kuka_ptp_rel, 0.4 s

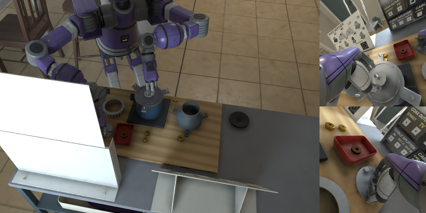R joints 116 64 -112 110 44 -50 71, 536 -279 10, 1 0 -100, 100 -7 1, 19, tips 16 23 106, 17 71 107, 6 44 74, -10 40 67. L joints 123 24 -87 111 61 -86 78, 503 -25 181, -1 1 -100, -99 17 1, 49, tips 15 -15 125, 24 -79 126, 6 -79 125, -10 -40 66. Torso joints 423. Base. Camera 1389 -337 1148, -60 25 -76, 38 93 1

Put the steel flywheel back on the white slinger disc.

R: PTP_REL {A1 -0.13, A2 -0.09, A3 -0.04, A4 -0.12, A5 -0.06, A6 0.09, A7 0.06}
R: GRIP(10.4)
R: SET_thumb({thumb_x 0.6, thumb_y 3.0, thumb_z 1.0})
R: SET_index({index_x 0.8, index_y -7.0, index_z -0.4})
L: PTP_REL {A1 3.41, A2 9.26, A3 2.53, A4 7.19, A5 5.28, A6 -1.23, A7 -2.64}
L: GRIP(49.5)
